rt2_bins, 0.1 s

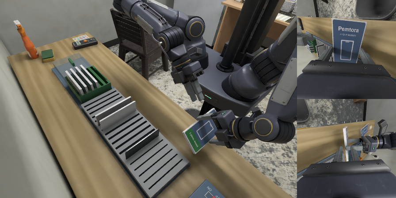R 357 99 995, 1 71 -71, 0 71 71, 25. L 386 188 921, 0 -64 -77, 0 77 -64, 85. Base. Camera 777 316 1449, -45 -52 -73, -77 64 2

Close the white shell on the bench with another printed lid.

0 128 128 128 128 128 128 198 128 123 133 125 128 128 76 128 128 128
